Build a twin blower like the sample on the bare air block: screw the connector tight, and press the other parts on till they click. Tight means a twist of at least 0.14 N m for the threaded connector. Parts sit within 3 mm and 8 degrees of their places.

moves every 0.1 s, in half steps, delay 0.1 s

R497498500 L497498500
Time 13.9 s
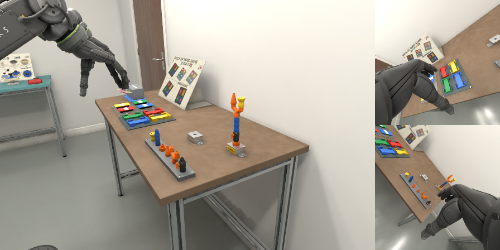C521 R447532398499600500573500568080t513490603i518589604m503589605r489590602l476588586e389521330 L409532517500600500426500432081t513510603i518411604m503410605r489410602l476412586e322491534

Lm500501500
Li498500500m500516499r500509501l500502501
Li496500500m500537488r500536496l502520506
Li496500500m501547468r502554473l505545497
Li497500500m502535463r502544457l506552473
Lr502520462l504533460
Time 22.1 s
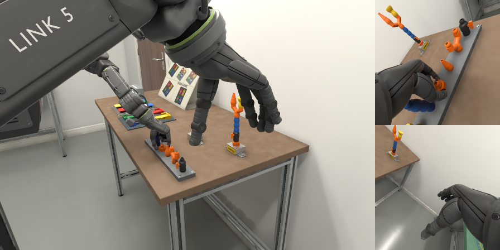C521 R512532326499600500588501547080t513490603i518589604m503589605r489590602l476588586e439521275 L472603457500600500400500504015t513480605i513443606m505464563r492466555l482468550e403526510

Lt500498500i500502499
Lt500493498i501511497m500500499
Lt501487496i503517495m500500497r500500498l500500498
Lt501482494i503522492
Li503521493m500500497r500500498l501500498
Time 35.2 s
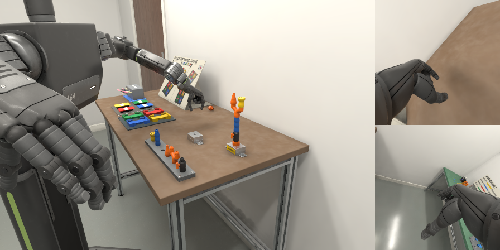C521 R468532299499600500599501487080t513490603i518589604m503589605r489590602l476588586e379521299 L507588526500600500405500470024t513486605i512436606m505464562r491466555l482467550e422518552

hold
L496500502
hold
hold
L508500520
L516500543502498501500
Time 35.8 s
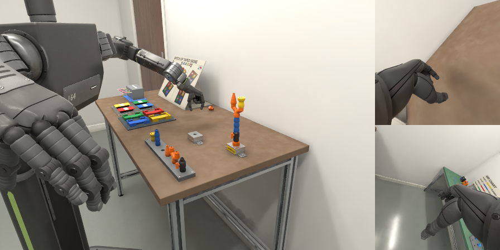C521 R468532299499600500599501487080t513490603i518589604m503589605r489590602l476588586e379521300 L507588527500600500405500470024t513486605i512436606m505464562r491466555l482467550e421518553

L529502573510490503500
L538504591521478505500
L544506600533468509500
L547504603542460510500
L547504600548456512500
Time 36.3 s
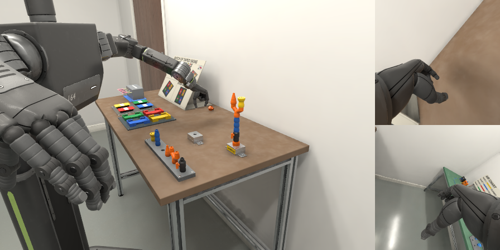C521 R468532299500600500599500487080t513490603i518589604m503589605r489590602l476588586e379521300 L514589544495599512409501458024t513486605i512436606m505464562r491466555l482467550e427517552

L544504596549454513500
L544504596549452513500e612498460
L544506596548454512500
L545510599546458511500
L544514596540464509500
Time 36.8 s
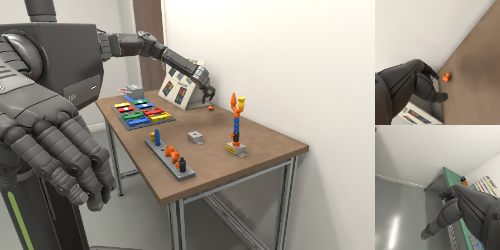C521 R468532299499600500599501487080t513490603i518589604m503589605r489590602l476588586e379522300 L524591569474587542430513430024t513486605i512436606m505464562r491466555l482467550e455516544

L534522576530474507500
L523528551518486503500
L510522524510494500500
hold
L499502502
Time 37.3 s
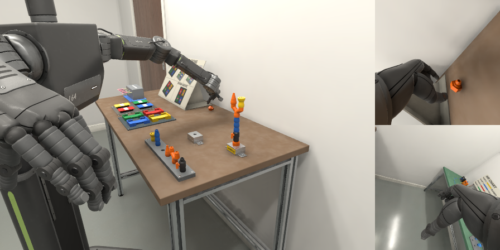C521 R468532299499600500599501487080t513490603i518589604m503589605r489590602l476588586e379522300 L529595580466580549438520424024t513486605i512436606m505464562r491466555l482467550e466521536

hold
hold
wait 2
L497518498501504498500
L497534498503508495500
L496542495503510495500
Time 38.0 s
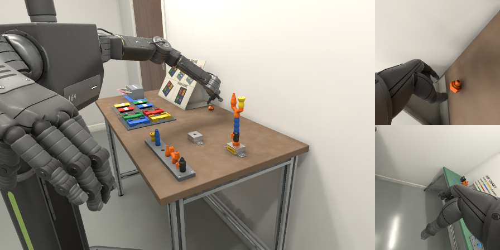C521 R468532299499600500599501487080t513490603i518589604m503589605r489590602l476588586e379522300 L529597579467580550437522425024t513486605i512436606m505464562r491466555l482467550e467523535

L498540496
L498534496
L498526496
L497516498
hold
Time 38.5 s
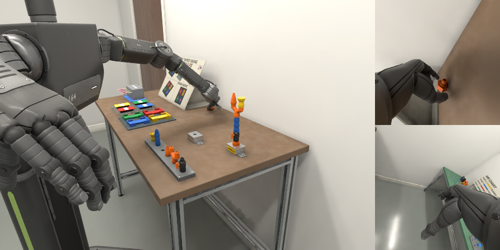C521 R468532299499600500599501487080t513490603i518589604m503589605r489590602l476588586e379522300 L529604579470580553435524428024t513486605i512436606m505464562r491466555l482467550e468526533

hold
hold
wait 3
L501498498
hold
hold
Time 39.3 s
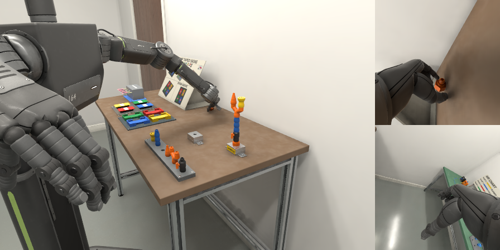C521 R468532299499600500599501487080t513490603i518589604m503589605r489590602l476588586e379522300 L529605579470580553435524428024t512486605i512436606m505464562r491466555l482467550e468527533

L497500500
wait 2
Lt500497500i500504500
Lt500495500i500506500
Li500506500
Lt500495500i500507500
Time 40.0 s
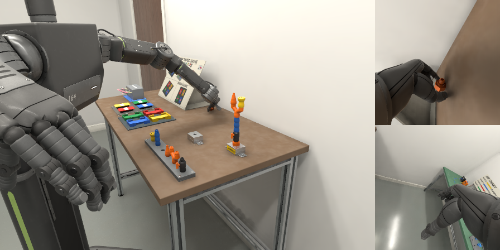C521 R468532299499600500599501487080t513490603i518589604m503589605r489590602l476588586e379522300 L529605579470580553435524428019t512483605i512440606m505464562r491466555l482467550e468527533

L498498499t500496500i500507500
Lt500496500i501507500
Lt500497499i501506498
Lt501490497i502511496m500500499r500500498l500500499
Lt502483495i503517494m500500497l500500498
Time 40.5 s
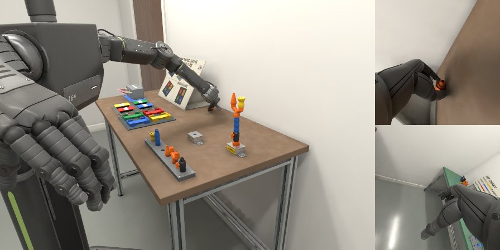C521 R468532299499600500599501487080t513490603i518589604m503589605r489590602l476588586e379522300 L529605578471580553435524428014t512481605i513445606m505464562r491466555l482467550e468527533

Lt502480494i503517494r500500497l501500498
L497496500m500500497l501500498
L497488500m500500497r500500498l501500498
L498474499t502482495r500500498
L494454491498502499500m500500497r500500498l500500498
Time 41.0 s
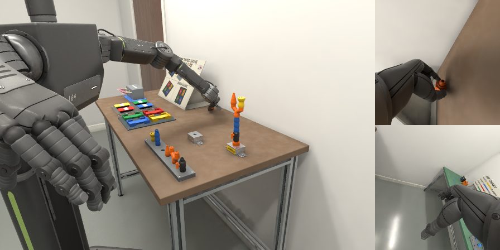C521 R468532299499600500599501487080t513490603i518589604m503589605r489590602l476588586e379522300 L529604578471580553435524428012t513479604i514446605m506464557r492466552l483467547e468527533

L486440478494504498500
L475438450482510494500m500500498r500500498l500500498
L463444424470518491500
L454458403461524486500m500499498r500499498l500499498
L448470394452528485500
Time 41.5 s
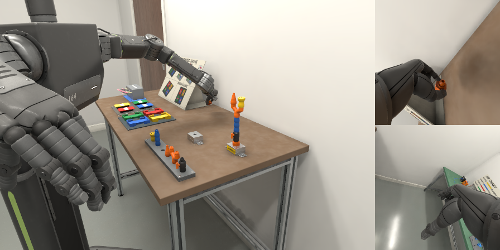C521 R468532299499600500599501487080t513490603i518589604m503589605r489590602l476588586e379522300 L525593569478586545431518430012t513479604i514446605m506463554r492466549l482467544e458518542

L448480391447530484500
L448486391446532483500
L449488389449530485500t503482495r500499499l500499499
L447488388453526486500
L449490389465520490500
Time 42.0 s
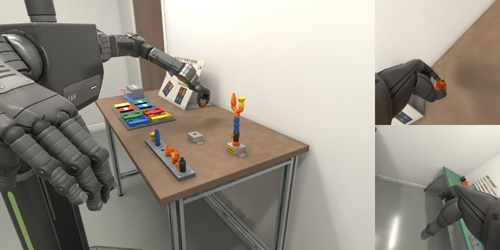C521 R468532299499600500599501487080t513490603i518589604m503589605r489590602l476588586e379522300 L515590544495599514418504443012t513479604i514446605m506463553r492465548l482465543e436515551

L453490395476514493500
L461492413
L471494435
L481498462
L491500481
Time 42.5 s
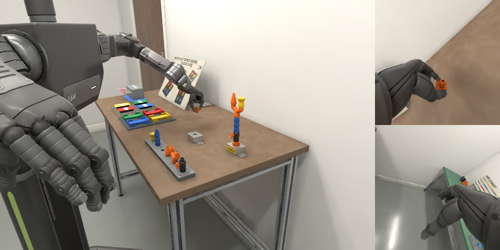C521 R468532299499600500599501487080t513490603i518589604m503589605r489590602l476588586e379521300 L507588525501600501414501449012t514479604i514446605m506463553r492464547l482465543e428515552

hold
L498500499497500500500
hold
hold
hold
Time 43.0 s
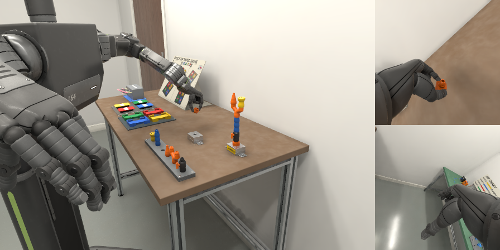C521 R468532299499600500599501487080t513490603i518589604m503589605r489590602l476588586e379522300 L507588523500600500414500449012t514479604i514446605m506463553r492464547l482465543e429515552

hold
L503498500 B500500501
L506498499500502500500 B499499503
L510500497 B499498505
L512500494 B499497506
L514498490500504500500 B498497507
L520498490 B497496509
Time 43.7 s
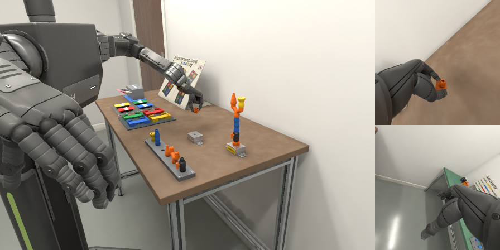C521 R469532300499600500599501488080t513490603i518589604m503589605r489590602l476588586e380522298 L507588523500600500414500449012t514479604i514446605m506463553r492464547l482465543e428515551

L521498491500506500500 B497496510
L525498489501506498500 B498495512
L529498487501506498500 B497494513
L533500484500508500500 B497494514
L534498483500508500500 B496494515
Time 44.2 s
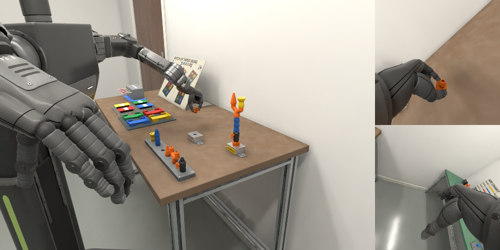C521 R473532301499600500600501492080t513490603i518589604m503589605r489590602l476588586e383521296 L506588524500600500414500449012t514479604i514446605m506463553r492464547l482465543e427515550

L537498482500508500500 B496493517
L540498482501508498500 B496492518
L544498480501510498500e549494491 B496492519
L548500478500510500500 B495492520
L548498478500510500500 B495492521
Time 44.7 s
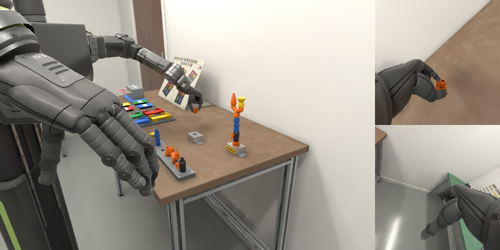C521 R478532302499600500600501499080t513490603i518589604m503589605r489590602l476588586e389521292 L506588524500600500414500449012t514479604i514446605m506463553r492464547l482465543e425515547

L549498476498510499500 B495491522
L551498477498512499500 B495490522
L553498474501512498500t503481495 B494490523
L554498472501512498500 B494490523
L556498474501512498500 B494490524
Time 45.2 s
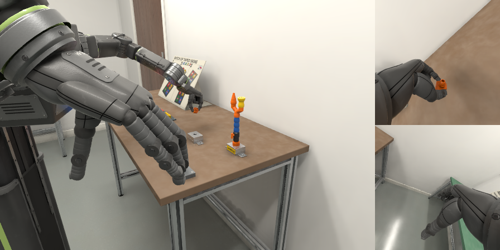C521 R485532305499600500600501507080t513490603i518589604m503589605r489590602l476588586e397521287 L506588524500600500414500449012t514479604i514446605m506463553r492464547l482465543e423515542

L557498475500512500500 B495490524
L559498473498512499500 B495490525
L559498473498512499500 B494490525
L559498473501512498500e559496476 B494490525
L557498472501512498500 B494490524
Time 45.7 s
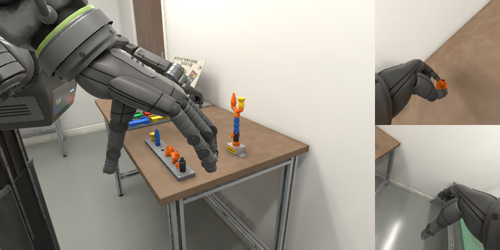C521 R493532309499600500599501517080t513490603i518589604m503589605r489590602l476588586e408521283 L506588524500600500414500449012t516479605i514446605m506463553r492464547l482465543e420515534

L557498472501514498500 B494489524
L557498472500512500500 B494489525
L557498472500512500500t500482494 B494490525
L556498474500512500500 B495490524
L555500475500512497500 B495490523
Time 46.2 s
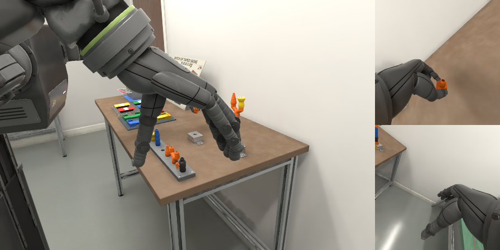C521 R499532313499600500597501526080t513490603i518589604m503589605r489590602l476588586e417522279 L506588523499600500414499449012t515479604i514446605m506463553r492464547l482465543e418515526

L555498475500512497500 B495491522
L552498476501512498500 B494491522
L549498476501512498500 B495491521
L548498478501510498500 B495491520
L545498478500510500500 B495492519
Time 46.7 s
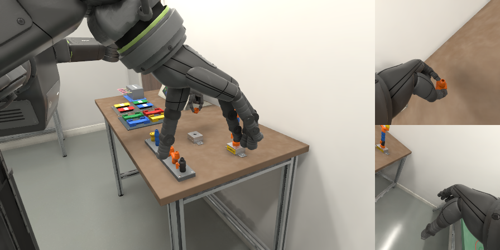C521 R504532318499600500594501534080t513490603i518589604m503589605r489590602l476588586e426522277 L507588523500600500414500450012t515479604i514446605m506463553r492464547l482465543e417517518

L544498480500508500500 B496492519
L540498482500508500500e539500474 B496493518
L539498484500508497500 B496493516
L536498484500508497500 B496494515
L532498483501508498500 B497494514
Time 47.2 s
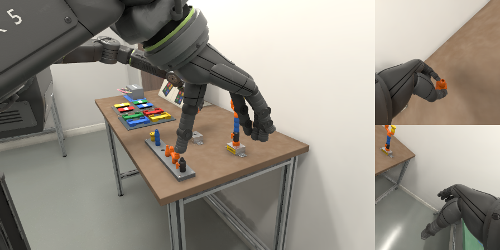C521 R509532321499600500592501540080t513490603i518589604m503589605r489590602l476588586e431522276 L507588523500600500414500449012t515479604i514446605m506463553r492464547l482465543e416517512

L529500487500506500500 B497495513
L525500489500506500500 B497495511
L523498489 B498496510
L517498490501504498500 B498497508
L516498492501504498500 B498497507
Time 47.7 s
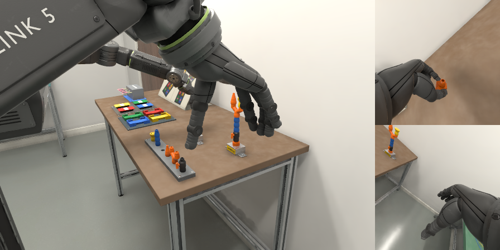C521 R511532324499600500590501544080t513490603i518589604m503589605r489590602l476588586e436522275 L508588523500600500414500450012t515479604i514446605m506463553r492464547l482465543e416519507

L511500495 B499498505
L508498496 B499498504
L505500496500502500500
L501498498
hold
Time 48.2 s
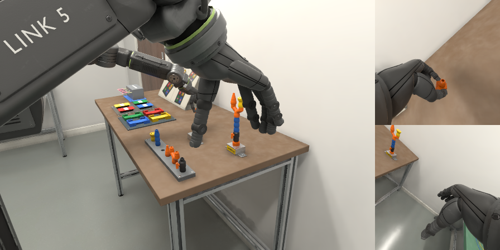C521 R512532325499600500589501545080t513490603i518589604m503589605r489590602l476588586e438522275 L508588522500600500413500450012t515479604i514446605m506463553r492464547l482465543e417520504

hold
L497498498498500499500
L492496480490498493500
L489496460480494486500
L485494445469490478500
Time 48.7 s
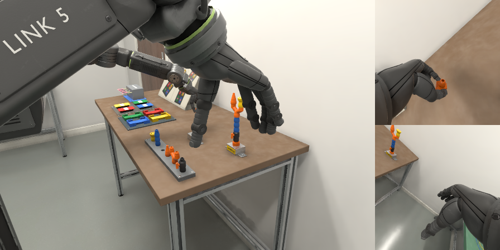C521 R512532325499600500589501545080t513490603i518589604m503589605r489590602l476588586e438522275 L508588520502600497414501450012t515479604i514446605m506463553r492464547l482465543e415519506

L482496440461488472500
L482496440454486467500t499482495
L482498440453486466500
L483498441450486467500
L483498441450486467500
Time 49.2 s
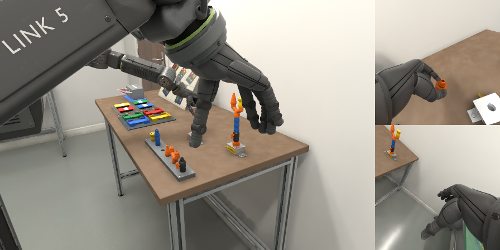C521 R512532325499600500589501545080t513490603i518589604m503589605r489590602l476588586e438522275 L506587508522594473419503442012t513479604i514446605m506463553r492464547l482465543e406522511

L483498441451486465500t502482495
L482502436453486466500
L482512428456488469500
L482522426461490472500
L485534442474492481500t503481495
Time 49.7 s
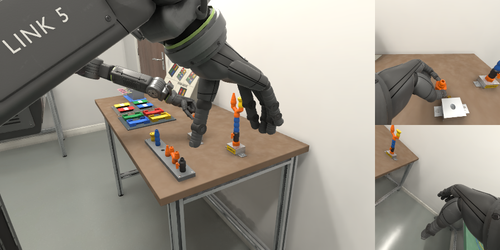C521 R512532325499600500589501545080t513490603i518589604m503589605r489590602l476588586e438522275 L504587494547571448426500433012t512479604i514446605m506463553r492464547l482465543e395535512

L490540463
L494532484
hold
L498506499498500499500
hold
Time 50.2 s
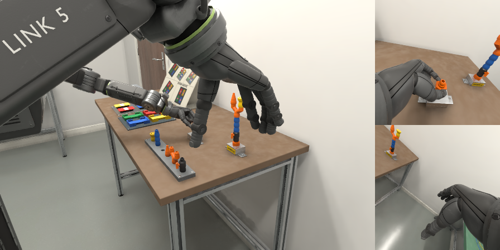C521 R512532325499600500589501545080t513490603i518589604m503589605r489590602l476588586e438521275 L503593485554561442428498431012t513479604i514446605m506463553r492464547l482465543e391547508

hold
L497498500
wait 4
Lt503481494i501516495
L497498500
hold
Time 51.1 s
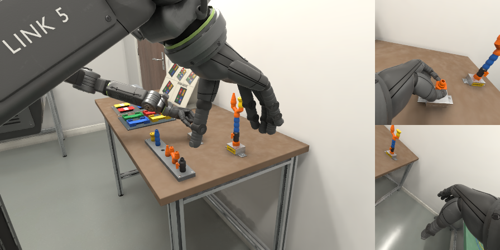C521 R512532325499600500589501545080t513490603i518589604m503589605r489590602l476588586e438521275 L503593485554561442428498431012t514479604i513445605m506463553r492464547l482465543e391547508

hold
L497506500501502496500
L497516500502504494500t501483495i503518494
L497522500500506493500
L497522500499506494500
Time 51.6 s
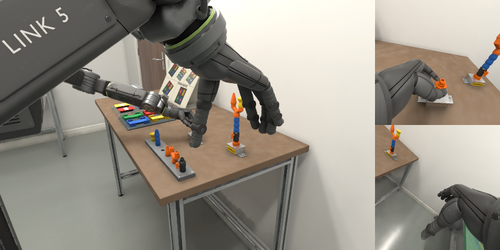C521 R512532325499600500589501545080t513490603i518589604m503589605r489590602l476588586e438521275 L503594485555560442427500432012t515478604i512445606m506463553r492464547l482465543e391548508

L497518500
L497514500500502497500
L497510500t500483495
L497508500
L497506500
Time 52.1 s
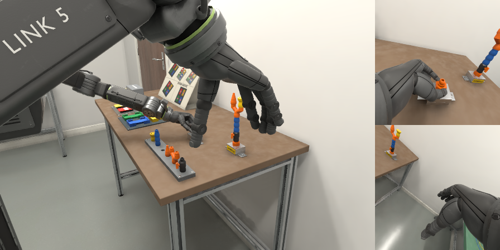C521 R512532325499600500589501545080t513490603i518589604m503589605r489590602l476588586e438521275 L503598485555558440425501434012t515478604i512445606m506463553r492464547l482465543e391550506

L497506500
hold
hold
hold
L501504498500520500500t500483495
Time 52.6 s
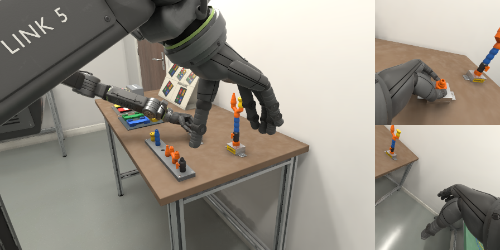C521 R512532325499600500589501545080t513490603i518589604m503589605r489590602l476588586e438521275 L503599485555558440425502434012t514478604i513445605m506463553r492464547l482465543e391551506

L504506498500540500500
L505506503500554500500e605378511
L507504507502564501500
L507502507502560504500
L504500505504542505500t498483495
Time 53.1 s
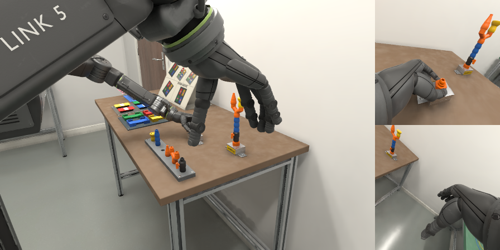C521 R512532325500600500589500545080t513490603i518589604m503589605r489590602l476588586e438521275 L504600485531557424406503465012t515479604i513446605m506463553r492464547l482465543e410532506

L500500503502520504500
hold
hold
hold
L497500500500500500500
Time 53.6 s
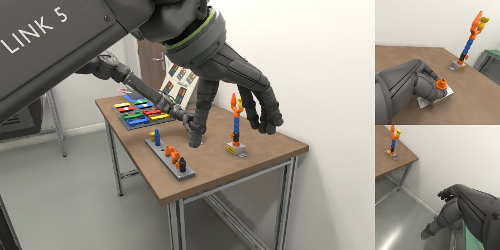C521 R512532325499600500589501545080t513490603i518589604m503589605r489590602l476588586e438521275 L504599485523558422404502473012t515479604i513446605m506463553r492464547l482465543e414531504

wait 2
Lt497482494
Lt498484495i503515495
Lt499493498i501507498
Lt501500500i499500500
Lt500501500i499499500
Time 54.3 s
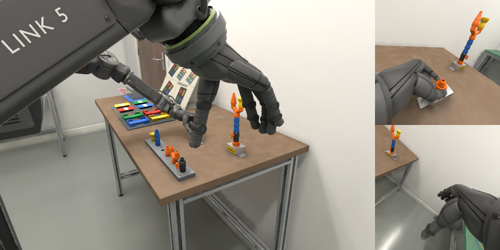C521 R512532325499600500589501545080t513490603i518589604m503589605r489590602l476588586e438521275 L504599485523558422404502473013t514479604i513446605m506463553r492464547l482465543e414530504

Lt500502500i500498500
Lt500502500i500498500
Lt500504500i500497500
Lt499508500i500490500m500501504r500500503l500501503
Lt498513500i500485500m500500505r500501503
Lt498513500i500485500m500500505r500500504l501502505
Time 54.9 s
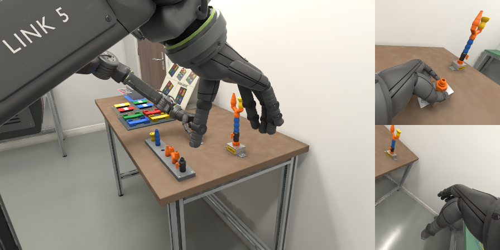C521 R512532325499600500589501545080t513490603i518589604m503589605r489590602l476588586e438521275 L504600485523558422404502473024t514487604i512437606m506463555r492465549l482465544e414531504

Lt499508500m500500505r500500503l500500503
Lm500500504r500500503
Li500498500m500500503l500500501
Lr500500502l500500501
hold
L497498500503494502500r500500501l500500501
